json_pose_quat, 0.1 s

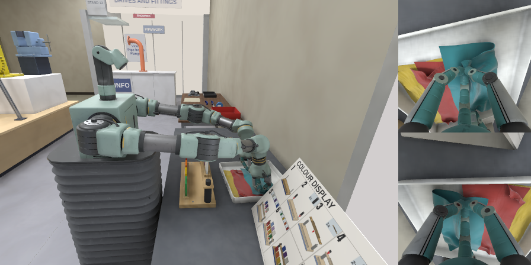R 699 -106 35, 19 -1 -98, -83 54 -17, 0, tips 0 -6 148, 4 4 147, -7 5 148. L 700 68 40, 20 -1 -98, 92 33 19, 1, tips 0 8 148, 7 -5 149, -8 -5 149. Base. Camera 331 -830 617, 9 93 -37, 100 -9 1
{"right": {"position": [0.699, -0.106, 0.035], "rotation": [0.083, -0.477, 0.873, -0.049], "gripper": 0.000, "thumb": [0.000, -0.006, 0.148], "index": [0.004, 0.004, 0.147], "middle": [-0.007, 0.005, 0.148]}, "left": {"position": [0.700, 0.068, 0.040], "rotation": [0.086, 0.574, 0.812, 0.056], "gripper": 0.001, "thumb": [0.000, 0.008, 0.148], "index": [0.007, -0.005, 0.149], "middle": [-0.008, -0.005, 0.149]}, "base": [0.000, 0.000, 0.000]}

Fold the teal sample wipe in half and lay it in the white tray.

{"right": {"position": [0.698, -0.106, 0.037], "rotation": [0.084, -0.480, 0.872, -0.049], "gripper": 0.007, "thumb": [0.000, 0.009, 0.140], "index": [-0.012, -0.007, 0.136], "middle": [0.010, -0.007, 0.136]}, "left": {"position": [0.699, 0.070, 0.043], "rotation": [0.087, 0.588, 0.802, 0.060], "gripper": 0.007, "thumb": [0.000, -0.008, 0.140], "index": [-0.013, 0.007, 0.136], "middle": [0.010, 0.006, 0.137]}}
